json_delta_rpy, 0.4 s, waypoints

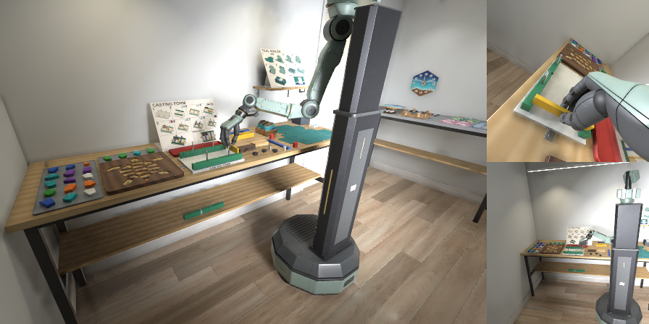R 287 508 72, -4 6 -100, 4 100 6, 5, tips 19 43 149, 30 65 150, 8 67 149, -13 52 67. Base. Camera -779 1112 488, 77 -50 -39, -54 -84 1

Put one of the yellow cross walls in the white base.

{"arm": {"position": {"x": 0.6, "y": 0.4, "z": -3.6}, "grip": 0.00, "thumb": {"thumb_x": 3.1, "thumb_y": 17.8, "thumb_z": -6.0}, "index": {"index_x": -2.3, "index_y": -11.3, "index_z": -4.3}, "middle": {"middle_x": -0.5, "middle_y": -7.9, "middle_z": -3.8}, "ring": {"ring_x": 0.0, "ring_y": 0.1, "ring_z": 0.0}}}
